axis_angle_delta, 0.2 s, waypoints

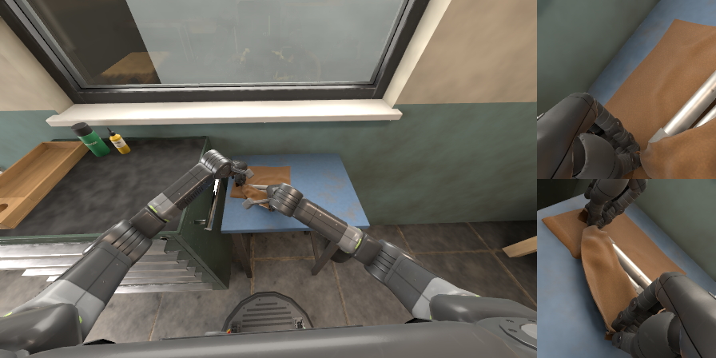R 440 -39 14, 1 0 -100, 100 9 1, 0, tips 15 37 125, 23 50 126, 4 50 126, -13 47 122, -27 49 109. L 564 82 18, 0 0 -100, -93 38 0, 0, tips 15 -38 125, 21 -50 125, 4 -48 126, -13 -47 122, -27 -49 109. Base. Head -3 49. Camera 72 -4 599, 65 -3 -76, -5 -100 0

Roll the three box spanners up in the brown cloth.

right position: 0.0 -0.2 -0.1; rotation: -0.28 0.96 -0.05 0.5; thumb: 0.2 2.2 -0.8; index: -0.3 -1.3 -0.5; middle: 0.1 -0.7 -0.3; ring: 0.0 0.0 0.0; little: 0.0 0.0 0.0
left position: 0.0 0.0 0.0; thumb: 0.2 -2.1 -0.8; index: 0.0 1.1 -0.5; middle: 0.0 0.7 -0.3; ring: 0.0 0.0 0.0; little: 0.0 0.0 0.0
base: 0.0 0.0 0.0
